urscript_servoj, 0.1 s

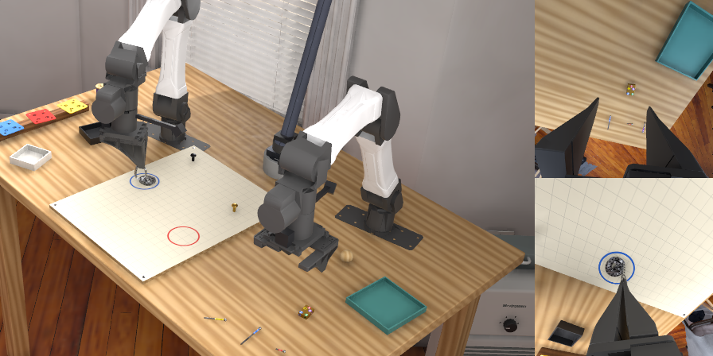R joints 11 -6 123 61 91 75, 283 -215 55, 4 -1 -100, 90 44 3, 1. L joints 2 26 73 82 91 -3, 399 297 110, -2 2 -100, 8 100 2, 75. Camera 1566 871 1131, -72 -42 -55, -55 83 8
servoj([0.1971, -0.1015, 2.1459, 1.0642, 1.5883, 1.3079]) # right
rq_move(252) # right
servoj([0.0273, 0.4529, 1.2790, 1.4267, 1.5925, -0.0492]) # left
rq_move(0) # left

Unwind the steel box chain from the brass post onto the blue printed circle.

servoj([0.1607, -0.0802, 2.1896, 1.0446, 1.5882, 1.3078]) # right
rq_move(255) # right
